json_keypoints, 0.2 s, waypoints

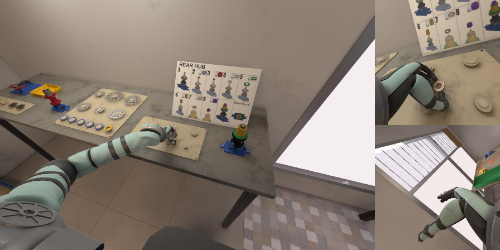R 346 -274 588, 96 27 9, 28 -96 -4, 81, tips 13 -10 103, 18 89 104, 3 90 105. L 515 236 5, 19 -39 -90, -90 -43 0, 20, tips 13 -17 90, 14 -61 91, 5 -37 61. Base. Head 18 41. Camera 110 27 547, 67 24 -70, 31 -95 -2
{"right": {"points": [230.8, -306.9, 577.8, 332.0, -226.1, 590.3, 359.7, -322.7, 585.9], "thumb": [12.6, -10.3, 103.3], "index": [17.8, 89.0, 104.3], "middle": [3.4, 89.6, 105.3]}, "left": {"points": [491.8, 283.3, 112.4, 496.6, 227.4, 4.5, 532.5, 244.5, 4.6], "thumb": [13.3, -16.6, 90.3], "index": [13.8, -61.0, 91.2], "middle": [5.1, -36.8, 61.3]}, "base": [0.0, 0.0, 0.000], "head": [0.318, 0.712]}

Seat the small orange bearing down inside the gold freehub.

{"right": {"points": [230.8, -306.8, 577.7, 332.0, -226.0, 590.3, 359.7, -322.6, 585.9]}, "left": {"points": [491.6, 283.2, 112.4, 496.2, 227.1, 4.5, 532.6, 244.4, 4.6], "thumb": [12.8, -16.5, 90.4], "index": [13.7, -61.0, 91.3], "middle": [5.1, -36.8, 62.2]}, "base": [0.1, -0.1, 0.000]}
